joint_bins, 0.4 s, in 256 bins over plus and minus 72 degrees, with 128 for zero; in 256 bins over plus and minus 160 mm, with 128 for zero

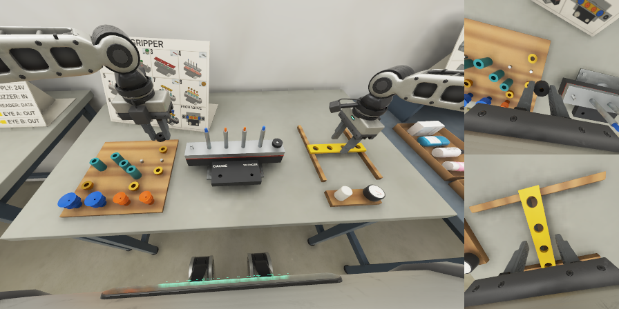R joints 100 66 -115 92 94 -73 -65, 447 -387 38, 0 0 -100, 100 0 0, 54. L joints 104 44 -105 105 98 -82 59, 436 182 116, 0 0 -100, 0 -100 0, 28. Torso joints 387. Base. Head -3 52. Camera 115 -4 425, 61 -3 -79, -5 -100 0

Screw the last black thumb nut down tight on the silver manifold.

128 128 128 128 128 128 128 125 127 111 133 129 130 127 146 44 128 128 128 128 128 128
